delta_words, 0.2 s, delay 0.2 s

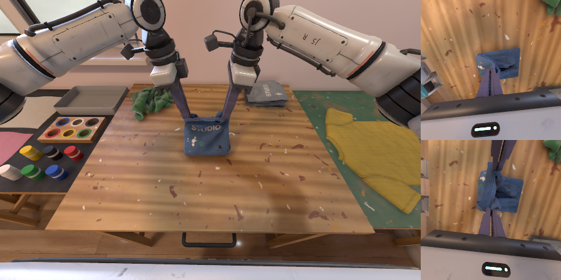R 51 323 375, -17 99 0, 1 0 100, 5. L -79 322 376, 17 98 0, 1 0 100, 3. Base. Camera 1307, 0 77 63, 100 0 0

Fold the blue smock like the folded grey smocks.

R right 1 down 19 away 36 tipaway 0 open 2 L down 20 away 37 tipaway 0 close 3 B500500500
